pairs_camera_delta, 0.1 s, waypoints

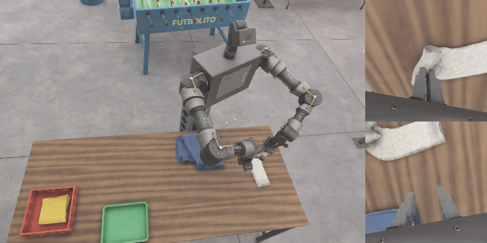R 373 272 1404, 14 54 83, 13 82 -56, 40. L 541 192 1566, -21 45 87, -36 79 -50, 4. Base. Camera 2239, 8 -57 -82

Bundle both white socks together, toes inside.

R: position x=+0 y=+0 z=+0 | L: position x=-4 y=+7 z=-11 rotation rx=+2.2 ry=-2.1 rz=-3.3 grip=-4 | base forward=+0 left=+0 turn_left=+0.0
